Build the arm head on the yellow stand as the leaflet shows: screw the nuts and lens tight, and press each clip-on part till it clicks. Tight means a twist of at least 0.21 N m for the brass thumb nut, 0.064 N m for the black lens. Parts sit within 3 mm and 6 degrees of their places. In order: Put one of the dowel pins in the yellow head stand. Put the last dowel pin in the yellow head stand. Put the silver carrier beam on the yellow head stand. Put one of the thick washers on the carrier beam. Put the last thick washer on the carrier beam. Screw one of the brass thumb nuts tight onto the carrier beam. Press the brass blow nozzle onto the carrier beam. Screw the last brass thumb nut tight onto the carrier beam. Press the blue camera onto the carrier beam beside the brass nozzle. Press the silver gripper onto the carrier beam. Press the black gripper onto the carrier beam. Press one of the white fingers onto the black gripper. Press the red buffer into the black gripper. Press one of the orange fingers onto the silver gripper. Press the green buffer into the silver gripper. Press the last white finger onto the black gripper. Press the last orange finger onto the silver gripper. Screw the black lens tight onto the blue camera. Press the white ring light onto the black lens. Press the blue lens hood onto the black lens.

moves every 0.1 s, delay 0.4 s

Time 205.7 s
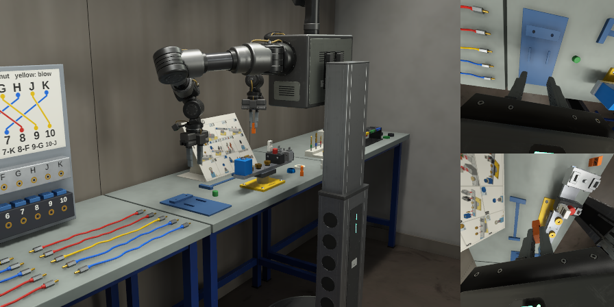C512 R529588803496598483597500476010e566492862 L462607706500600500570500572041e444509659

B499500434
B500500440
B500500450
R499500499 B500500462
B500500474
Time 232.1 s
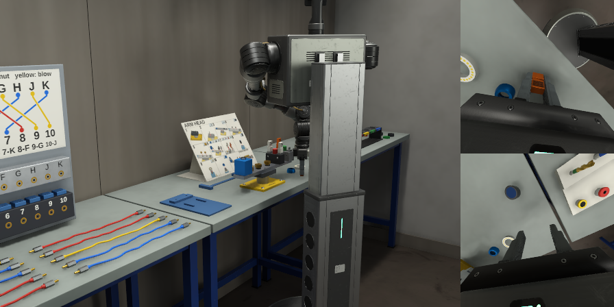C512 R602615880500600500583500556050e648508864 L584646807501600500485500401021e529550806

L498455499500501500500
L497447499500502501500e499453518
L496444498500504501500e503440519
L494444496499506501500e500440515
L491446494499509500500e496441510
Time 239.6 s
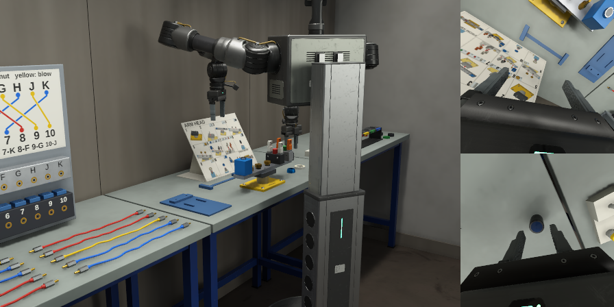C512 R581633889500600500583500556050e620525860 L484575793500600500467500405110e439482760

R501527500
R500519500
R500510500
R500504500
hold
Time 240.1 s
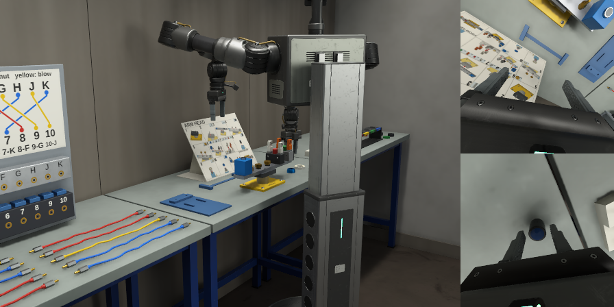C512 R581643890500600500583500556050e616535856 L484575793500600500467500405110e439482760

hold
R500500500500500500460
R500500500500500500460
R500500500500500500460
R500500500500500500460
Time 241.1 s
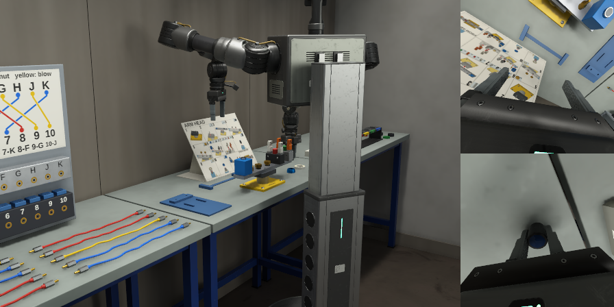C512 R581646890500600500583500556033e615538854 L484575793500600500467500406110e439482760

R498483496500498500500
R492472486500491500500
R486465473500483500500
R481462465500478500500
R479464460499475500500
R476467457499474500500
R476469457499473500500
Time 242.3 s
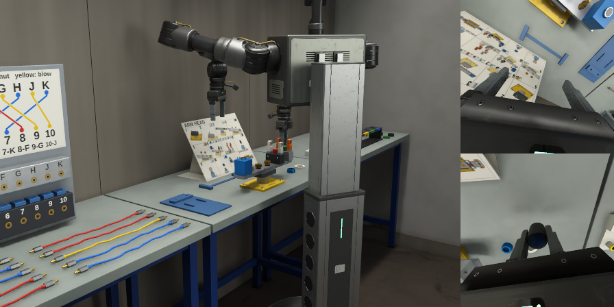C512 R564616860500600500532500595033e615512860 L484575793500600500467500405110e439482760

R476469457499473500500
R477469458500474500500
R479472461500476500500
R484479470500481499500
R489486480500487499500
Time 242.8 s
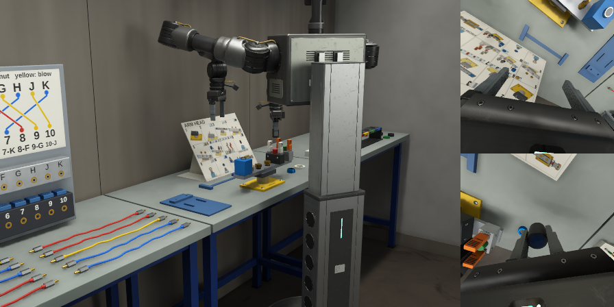C512 R551600838500600500483500598033e601498854 L484575793500600500467500406110e439482761

R495493491499494500500
hold
hold
hold
hold
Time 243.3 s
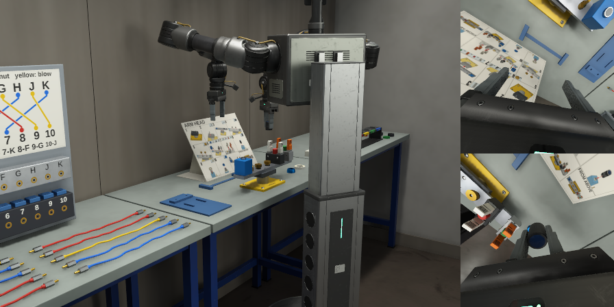C512 R545592826500600500459500591033e592490848 L484575793500600500467500406110e439482761

B498500506
B496500517
B493500529
R499499498 L499499497 B490500540
R499499497 B487499549
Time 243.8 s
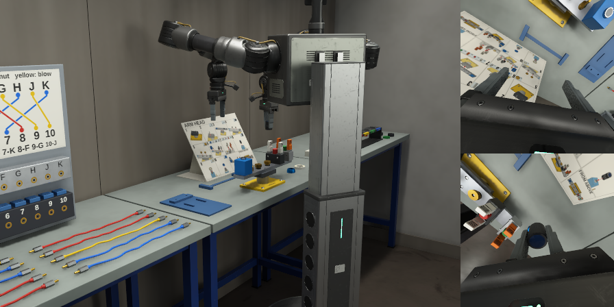C512 R544592826500600500459500591033e592490848 L484575792500600500468500405110e439482760

B485499559
L500500498500499500500 B483499565
R500499499 B482499571
B481499574
L501499500 B480499578
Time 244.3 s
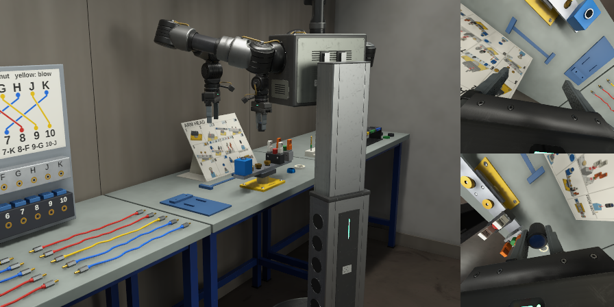C512 R530592810500600500442500582033e575490841 L477575765500600500486500401110e438482729

L501499499 B480498578
B481499575
B481499571
B483499566
B486499557
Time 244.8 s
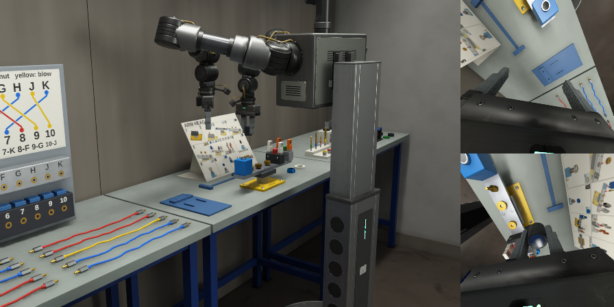C512 R515592780500600500422500562033e549490823 L476575722500600500516500401110e450482678

B487499548
B489499540
L500500502 B493499528
R501500502 B496500517
L499500503500501500500
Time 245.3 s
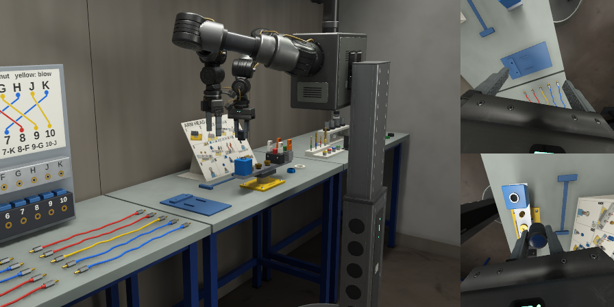C512 R510592756500600500410500544033e532490803 L484575692500600500536500407110e470482638

hold
L500500503500500500500
hold
hold
hold
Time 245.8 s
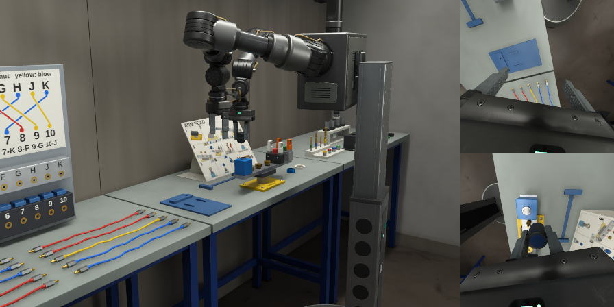C512 R509592750500600500408500539033e529490798 L487575685500600500540500408110e476482630

L500500499
hold
hold
hold
R502504494
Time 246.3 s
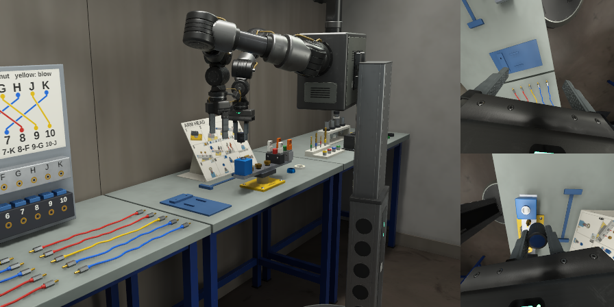C512 R509592750500600500408500539033e529490798 L487575685500600500540500409110e476482630

R504510487
R505519479
R506525475
R505524481
R502519491
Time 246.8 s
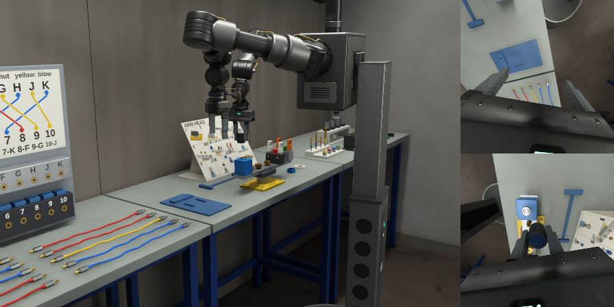C512 R510594748500600500408500539033e528492796 L487575685500600500540500409110e476482630

R501510498
hold
hold
hold
R500503499
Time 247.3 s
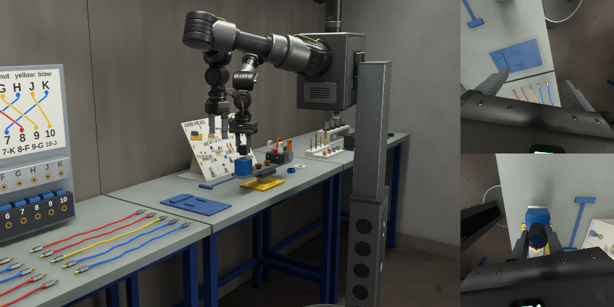C512 R511604740500600500408500539033e526501789 L487575685500600500540500409110e476482630

R500505500
R500506500
R500504501
R501504500
R501505500
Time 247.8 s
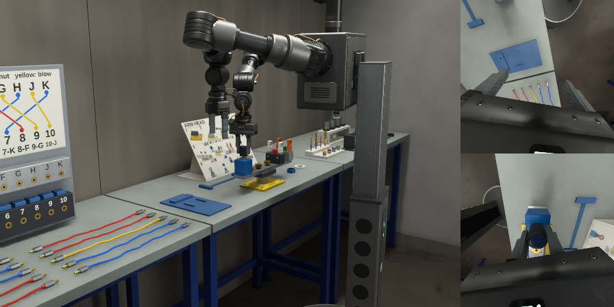C512 R512606740500600500408500539033e526502789 L487575685500600500540500409110e476482630

hold
hold
R501500500
hold
R501500500500501500500
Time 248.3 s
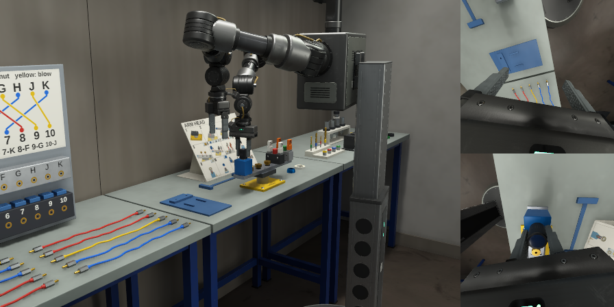C512 R511608740500600500408500539033e526504789 L487575685500600500540500409110e476482630

R501500500500507500500
R501500499500516500500
R501500499500531500500
R501500499500545500500
R500500500499552500500
R500500500499553500500
R500500500500553500500
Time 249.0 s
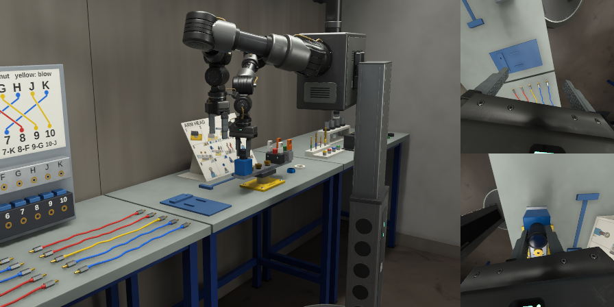C512 R511608740500600500416500554033e526505789 L487575685500600500540500409110e476482630

R501500499500553500500e502511505
R501500499499552500500
R501500499500553500500e501505502
R500500499500553500500e500501499
R500500499499552500500e500503500
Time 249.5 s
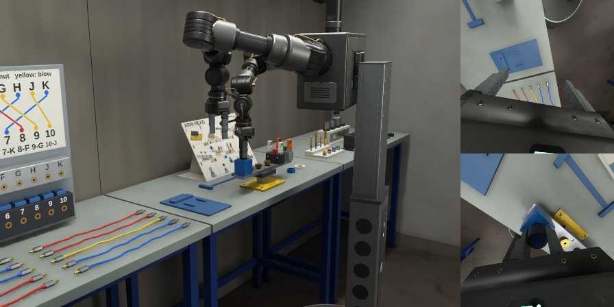C512 R511608740500600500494500600033e527513793 L487575685500600500540500409110e476482630

R500500499499553500500e500498501
R500500499500552500500
R500500499500553500500e500498500
R500500499500554500500
R500500499500553500500e500499500
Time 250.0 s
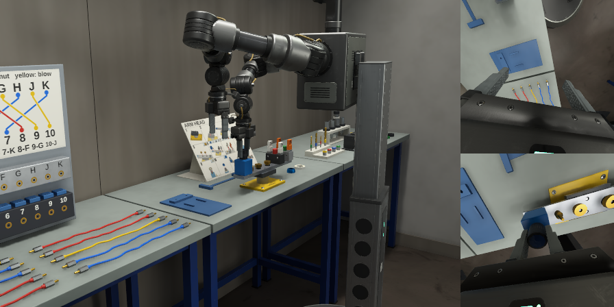C512 R511608740500600500578500562033e527514793 L487575685500600500540500409110e476482630

R500500499500553501500e500499500
R500500499500553501500e500502499
R500500499500553500500e500501499
R500501500499553500500e500501501
R500500500500550500500
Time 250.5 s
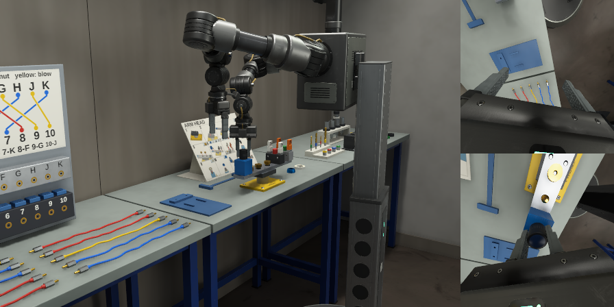C512 R512608740500600500596500471033e527514793 L487575685500600500540500409110e476482630

R500500499500536500500
R500501500500519500513
hold
hold
R500500500500500500500
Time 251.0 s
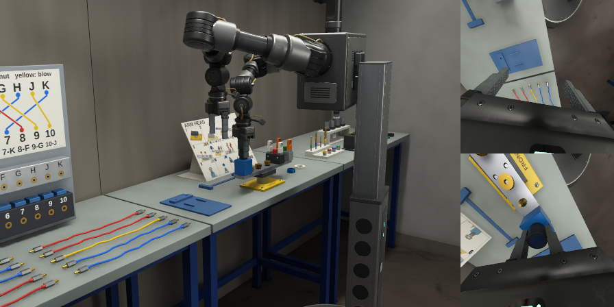C512 R512608740500600501534500406033e527516793 L487575685500600500540500409110e476482630

R500499500500497500500
R500499500500477500500
R500500500500456500500
R501500500500445500500e498486496
R501500500500443500500
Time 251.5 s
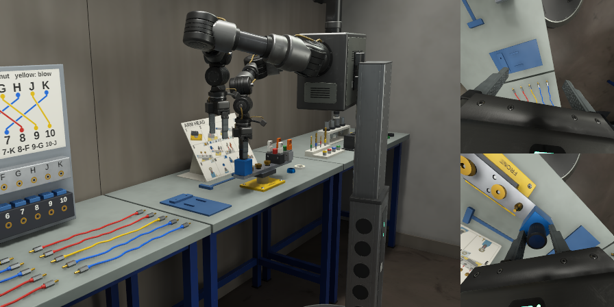C512 R512608740500600500526500403046e527517794 L487575685500600500541500409110e476482630

R500500500500443500500
R500500501500443500500e498484494
R500499501500443500500
R500499500500444500500
R500500500500443500500
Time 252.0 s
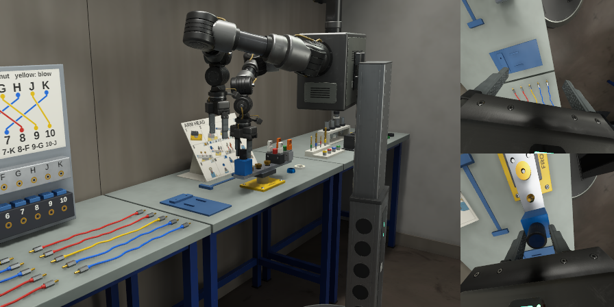C512 R512608740500600500593500463046e527511791 L487575685500600500540500409110e476482630

R500500500500442500500e499494498
R501500500500443500500
R500499500500443500500e500499500
R500499500500443500500
R501500500500444500500e500501501
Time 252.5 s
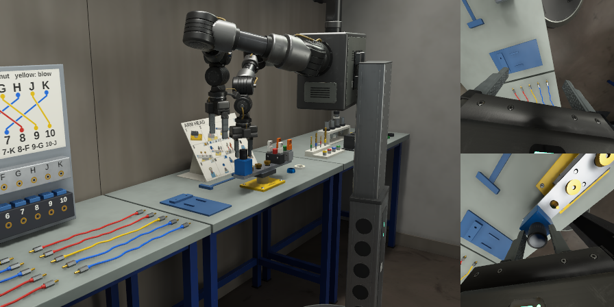C512 R511608740500600500585500553046e526504789 L487575685500600500540500409110e476482630

R500500500500442500500e500503502
R500500501500443500500e500503502 Le500500501
R500500500500443500500e500501500
R500500500500443500500e500499499
R500500500500444500500e500499499
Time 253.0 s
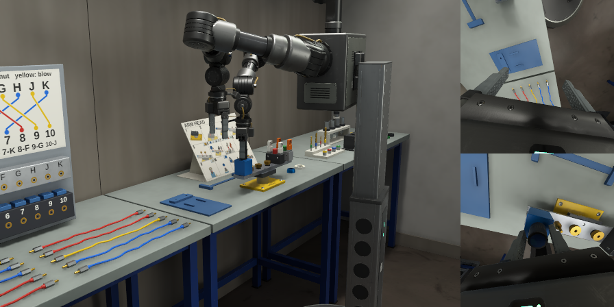C512 R512608740500600500497500600046e526504788 L487575685500600500540500409110e476482630

R500500500500444500500e500499499
R501500500500442500500e500503502
R501500500500442500500
R500500501500444500500e500501501
R500499501500443500500
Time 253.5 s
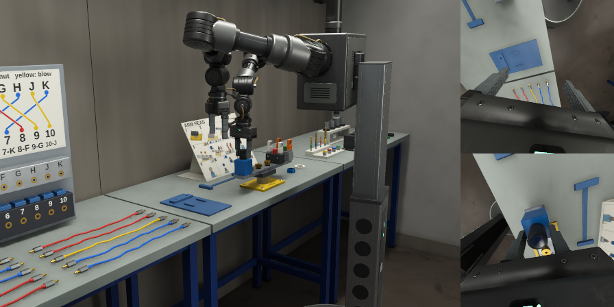C512 R511608740500600500412500548046e526504788 L487575685500600500540500409110e476482630

R500500500500443499500e500502500
R500500500500446500460
R501500500500461500460
R500499500500479500460
R500500500500492500500
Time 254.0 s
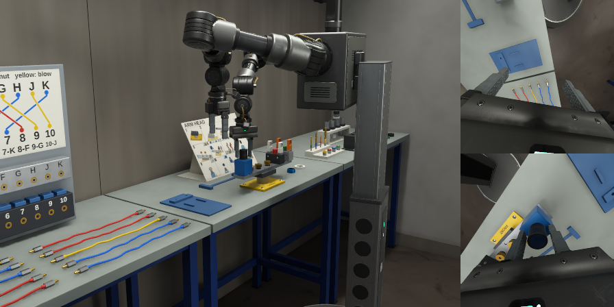C512 R512608740500600500414500448046e526503788 L487575685500600500540500409110e476482630

hold
hold
hold
hold
R500500500500523500500
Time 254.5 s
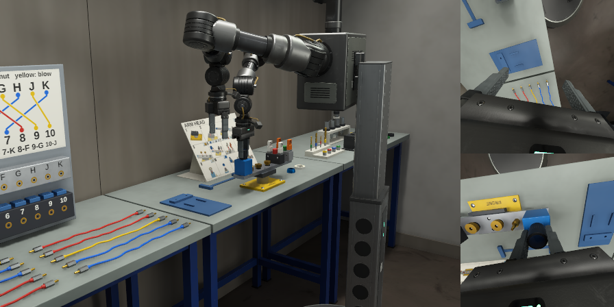C512 R512608740500600500449500414033e526502787 L487575685500600500540500409110e476482630

R500500500500546500500
R500500500500556500500
R500500500500557500500
R500500500500557500500
R500500500500557500500
R500500500500558500500
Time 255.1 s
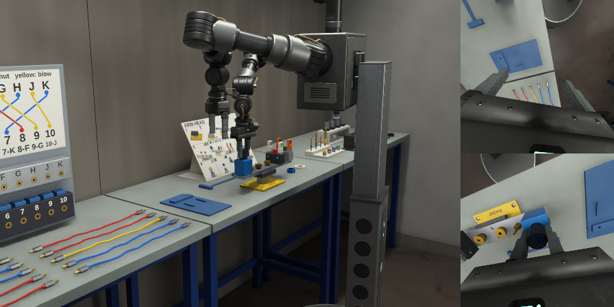C512 R512608740500600500418500443033e526506790 L487575685500600500540500409110e476482630

R500500500500557500500
R500500500500557500500e501506502
R500500499500558500500
R501500499500557500500e500502499
R501500499500557500500e500499500
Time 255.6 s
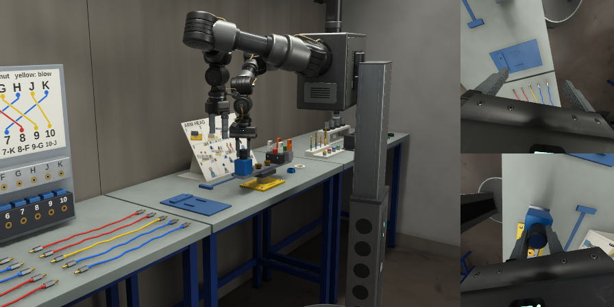C512 R511608740500600500409500542033e527514793 L487575685500600500540500409110e476482630

R501500499500556500500e499496498
R501500499500557500500e500499500
R501500499500557500500e501502502
R500500499500557500500e500502499
R500500499500558500500e500501499
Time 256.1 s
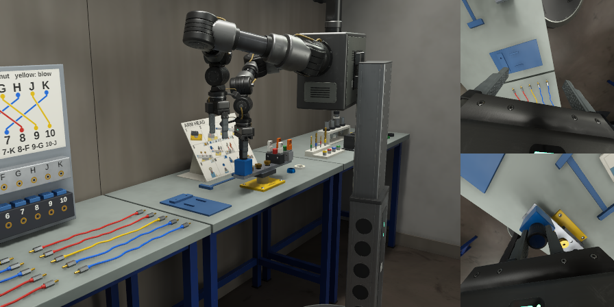C512 R511608740500600500491500600033e527515793 L487575685500600500540500409110e476482630

R500500499500557500500e500498500
R500500499500556500500
R500500499500556500500e500499500
R500500499500558500500e500499500
R500500499500558500500e500496500
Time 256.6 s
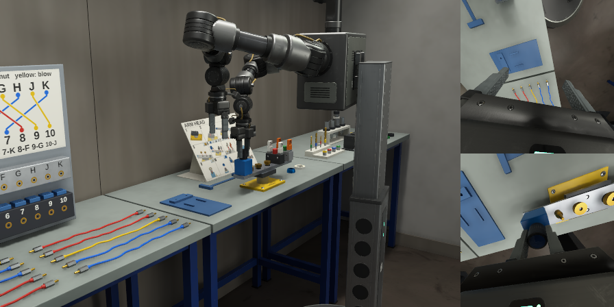C512 R511609740500600500582500557033e527515793 L487575685500600500540500409110e476482630

R500500499500558500500e500501500
R500500499500557500500e500498500
R500500499500557500500e500501500
R500500499500554500500
R500500499500538500500
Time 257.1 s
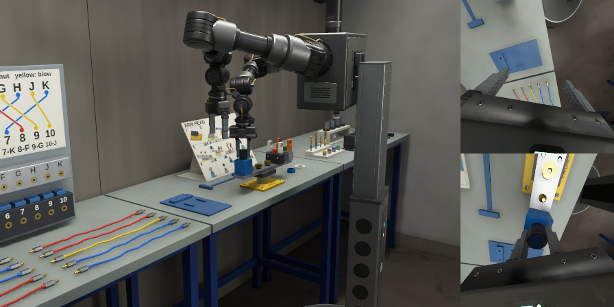C512 R512609740500600500586500450033e527515793 L487575685500600500540500409110e476482630

R500500499500521500513
R500500499500508500500
hold
hold
R500500501500496500500
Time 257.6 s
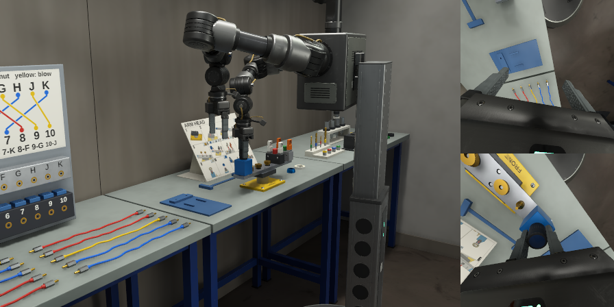C512 R512609740500600500528500404033e528518794 L487575685500600500540500409110e476482630

R500500501500477500500
R500499501500456500500e498485497
R500499500500444500500
R501499500500443500500
R501500499500443500500
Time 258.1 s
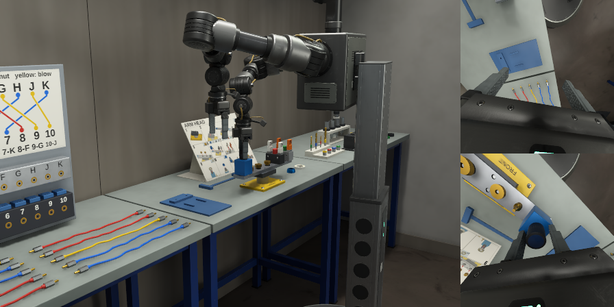C512 R511609740500600500529500404046e527517794 L487575685500600500541500409110e476482630

R500500500500443500500e498485493
R500500501500442500500
R500499501500442500500
R501500500500443500500
R500500500500443500500e499493497
